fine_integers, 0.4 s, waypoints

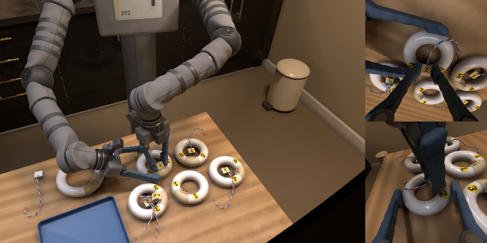R 593 -43 26, -12 87 -47, 99 12 -1, 116. L 613 -17 44, 16 8 -98, -46 89 0, 23. Camera 1220 -113 835, -69 19 -70, 23 97 4
59321,-4308,2616,-14510,-16321,-8529,11633,61269,-1739,4382,-7052,28802,605,2286

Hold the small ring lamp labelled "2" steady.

59159,-4270,2624,-14430,-16373,-8497,10700,60946,-1825,4513,-7077,28744,638,16
